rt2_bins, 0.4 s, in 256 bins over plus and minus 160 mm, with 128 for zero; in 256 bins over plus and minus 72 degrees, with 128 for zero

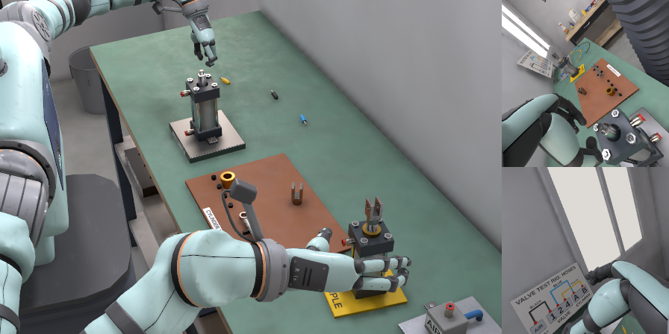R 411 -417 491, 72 57 -39, 63 -77 4, 81, tips 13 -10 103, 18 89 104, 3 90 105. L 398 523 216, 0 1 -100, -32 95 1, 12, tips 14 -22 91, 14 -57 92, 5 -36 62. Base. Camera 161 -938 1066, 18 76 -62, 97 -25 -3

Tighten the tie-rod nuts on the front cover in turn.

0 128 128 128 128 128 128 0 128 128 128 128 128 128 128 128 128 115 112 128 128 128 156 217 128 128 128 128 128 128 128 128 128 128 128 128
